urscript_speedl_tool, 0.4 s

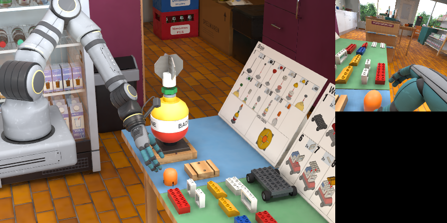R -33 735 1355, 56 82 -7, -13 0 -99, 58, tips 13 4 105, 17 75 106, 4 75 105. Base. Camera 805, -1 40 92, 100 1 0

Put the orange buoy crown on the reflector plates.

speedl(in_tool([-0.003, 0.001, 0.031, 0.00, -0.02, 0.00]), a=5)
rq_move(80)
set_thumb([0.000, 0.002, 0.000])
set_index([0.000, -0.003, 0.000])
set_middle([-0.001, -0.004, 0.000])
set_base([0.000, 0.000, 0.000])
